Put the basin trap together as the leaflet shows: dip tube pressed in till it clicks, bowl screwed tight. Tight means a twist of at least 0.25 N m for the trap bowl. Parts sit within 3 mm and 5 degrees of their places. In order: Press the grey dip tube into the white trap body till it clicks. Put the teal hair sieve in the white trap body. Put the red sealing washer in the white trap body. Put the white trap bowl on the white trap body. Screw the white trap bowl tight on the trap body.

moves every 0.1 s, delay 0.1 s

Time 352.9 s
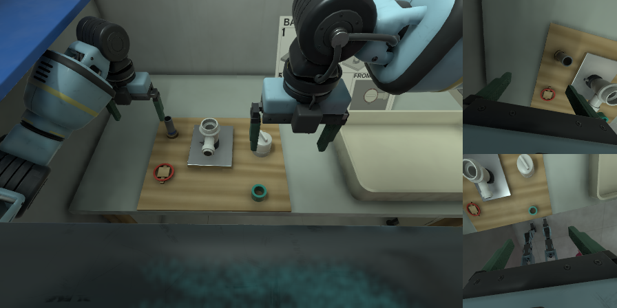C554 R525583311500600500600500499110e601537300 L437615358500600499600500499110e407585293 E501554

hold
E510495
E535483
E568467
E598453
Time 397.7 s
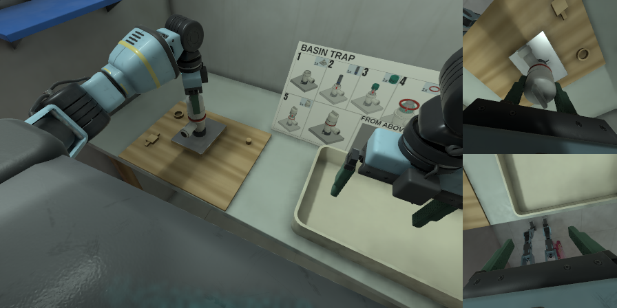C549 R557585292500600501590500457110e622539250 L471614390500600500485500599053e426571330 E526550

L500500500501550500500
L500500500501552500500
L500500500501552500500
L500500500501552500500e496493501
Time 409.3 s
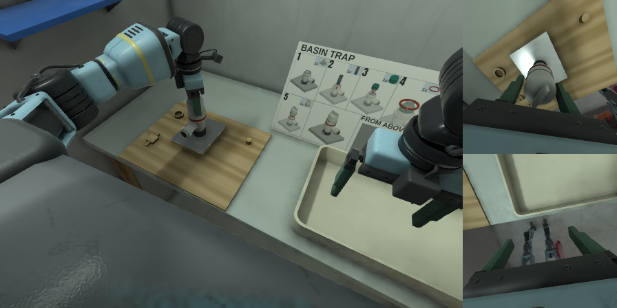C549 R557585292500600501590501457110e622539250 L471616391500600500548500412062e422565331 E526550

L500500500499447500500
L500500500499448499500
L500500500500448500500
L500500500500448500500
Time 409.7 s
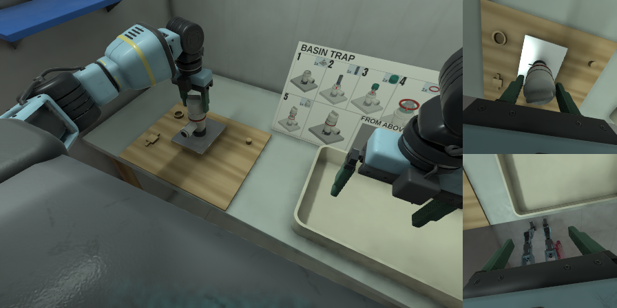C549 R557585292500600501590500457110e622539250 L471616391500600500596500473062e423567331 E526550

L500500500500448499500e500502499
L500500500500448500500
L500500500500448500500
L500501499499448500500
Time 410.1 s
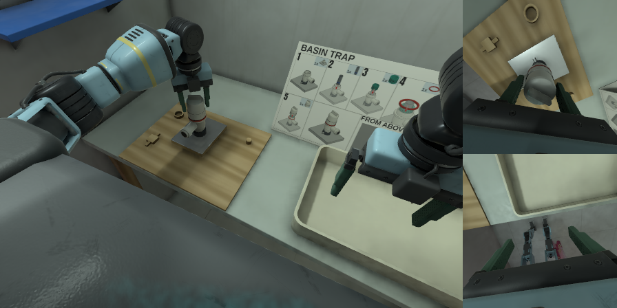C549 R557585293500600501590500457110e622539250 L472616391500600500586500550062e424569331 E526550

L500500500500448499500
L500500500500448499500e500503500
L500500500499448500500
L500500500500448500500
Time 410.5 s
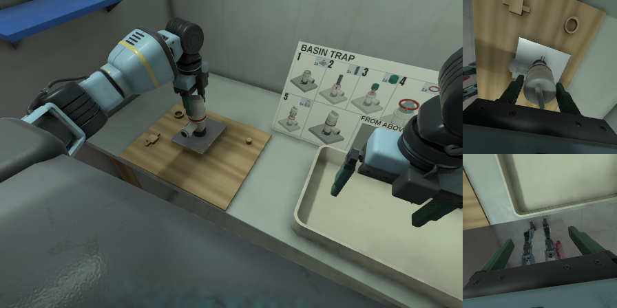C549 R557585292500600500590500457110e622539250 L472616391500600500525500597062e425571331 E526550

L500500500500460500500
L500500500500481500500
L500500500500495500500
hold
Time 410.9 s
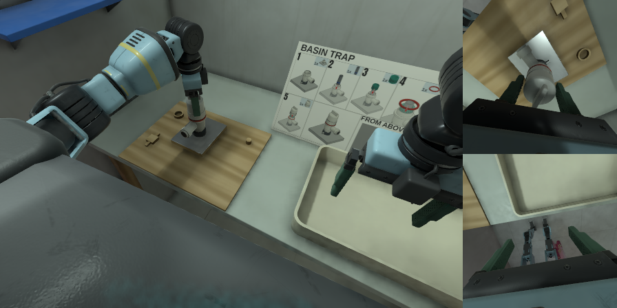C549 R557585292500600501590500457110e622539250 L472616391500600500478500598062e426572330 E526550

L500500500500500500460
L500500500500501500460
L500500500500501500460
L500500500500500500490
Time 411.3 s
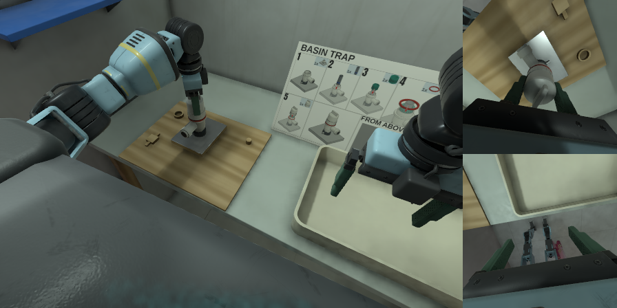C549 R557585292500600501590500457110e622539250 L472616391500600500478500598053e426572330 E526550

L500500500500512500490
L500500500500534500490
L500500500500549500500e496493502
L500500500500553500500
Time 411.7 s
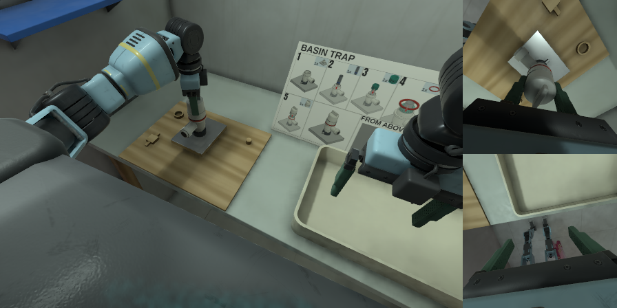C549 R557585292500600501590500457110e622539250 L472616391500600500512500599052e425571331 E526550

L500500500501553500500
L500500500501554500500
L500500500501554500500
L500500500501554500500e497493501
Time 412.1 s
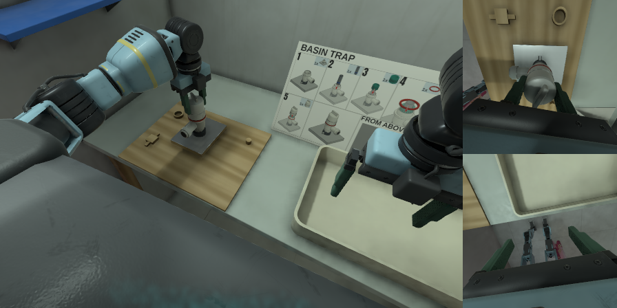C549 R557585292500600501590500457110e622539250 L471616390500600499581500559052e424569331 E526550

L500500500501554500500
L500500500501554500500
L500500500501554500500
L500500500501553500500
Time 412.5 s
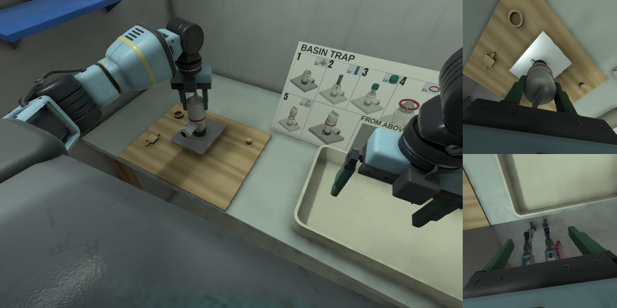C549 R557585292500600501590500457110e622539250 L471616390500600499598500481052e423567331 E526550

L500500500501553500500
L500500500501554500500e497494501
L500500500501553500500
L500500500501553500500
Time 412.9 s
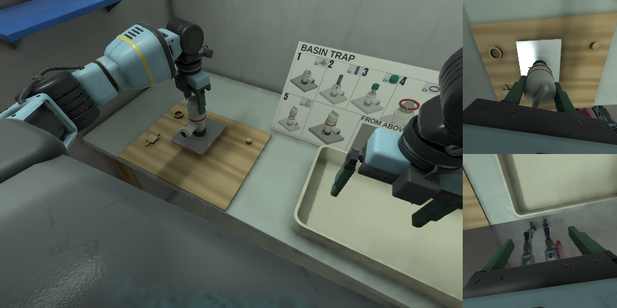C549 R557585292500600501590500457110e622539250 L472616390500600500554500416052e423565332 E526550

L500500500501554500500
L500500500501554500500
L500500500501554500500
L500500500501553500500e498494501
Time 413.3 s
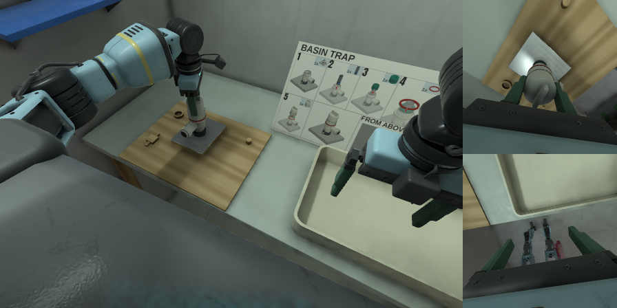C549 R557585292500600501590500457110e622539250 L472616390500600499475499403052e422564332 E526550

L500500500501553500500
L500500500501554500500
L500500500501554500500
L500500501502554500500
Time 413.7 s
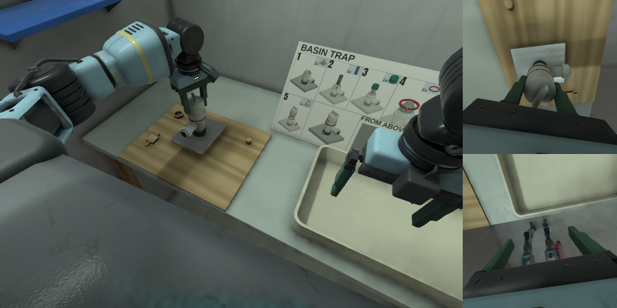C549 R557585292500600501590500457110e622539250 L471616390500600499412499452052e422562332 E526550

L500500501501548500500
L500500500501536499500
L500500500501525499500
L500500500500515499500
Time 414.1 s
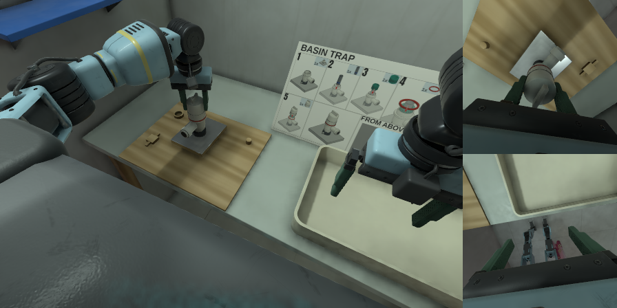C549 R557585292500600501590501457110e622539250 L471616390500600500401500514052e422562332 E526550

L500500500500509499500
hold
hold
L500500500500501500519
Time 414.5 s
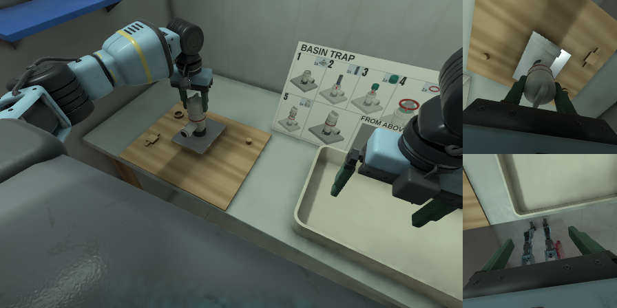C549 R557585292500600501590501457110e622539250 L471616390500600500403500524052e422562332 E526550

hold
hold
hold
L500497500500499500513
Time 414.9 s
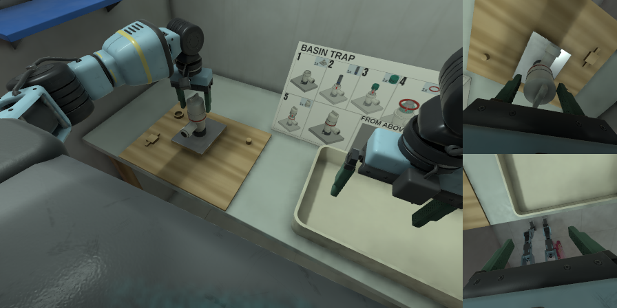C549 R557585292500600501590500457110e622539250 L472616390500600500403500525071e422562332 E526550

L500486500500495500500e498491501
L500473499500490500500
L499461495500487500500
L497455488500487500500
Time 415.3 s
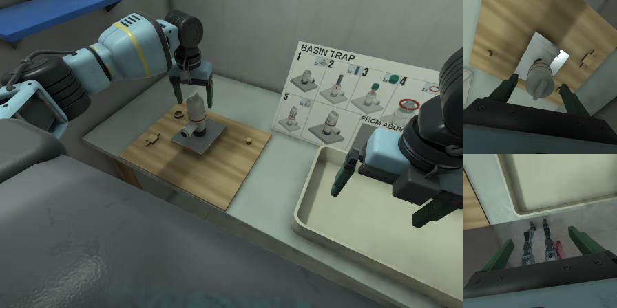C549 R557585292500600501590500457110e622539250 L471608390500600500401500515084e420557332 E526550

L494458475500487500500
L491467464500487500500
L491477460499487500500
L492485463499487500500
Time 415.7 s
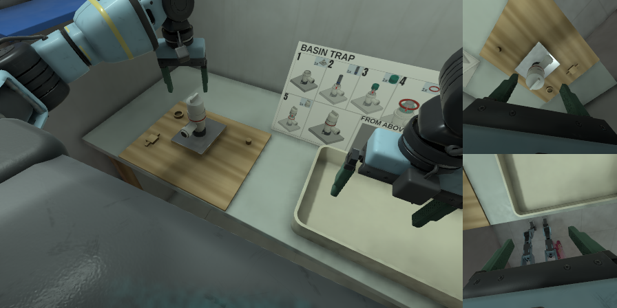C549 R557585292500600500590501457110e622539250 L469591378500600501400500494084e410553329 E526550

L494493473499487500500e482496492
L496496483499488500500
L499498491499493500500
hold
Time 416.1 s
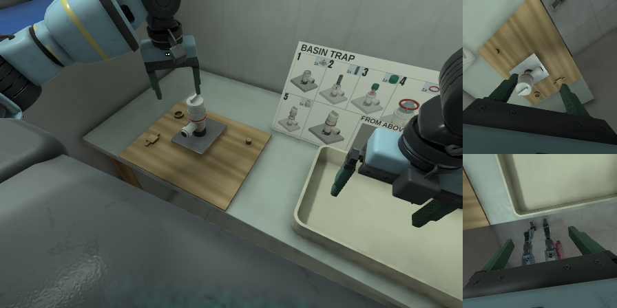C549 R557585292500600501590501457110e622539250 L467587368500600501403500476084e404552327 E526550

hold
hold
hold
hold
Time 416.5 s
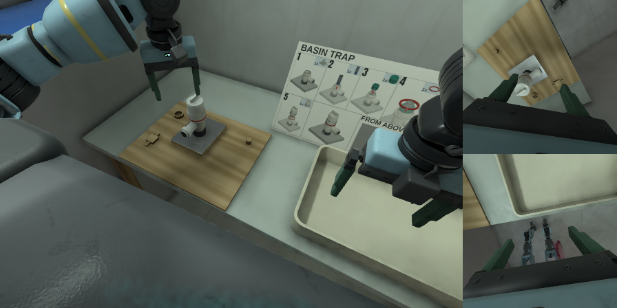C549 R557585292500600501590500457110e622539250 L467588367500600500403500476084e404552327 E526550

hold
hold
hold
hold
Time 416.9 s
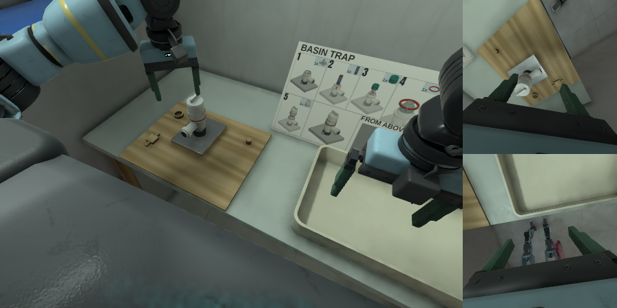C549 R557585292500600501590500457110e622539250 L467588367500600500403500476084e404552327 E526550

hold
hold
hold
hold
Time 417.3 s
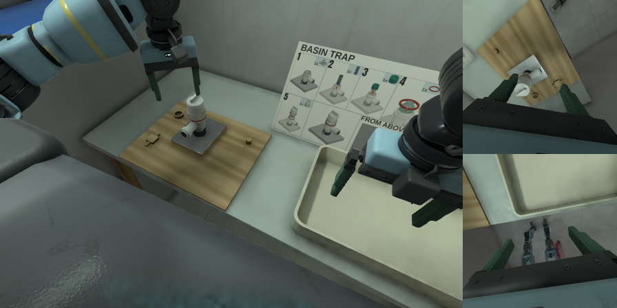C549 R557585292500600501590500457110e622539250 L467588367500600500403500476084e404552327 E526550

done
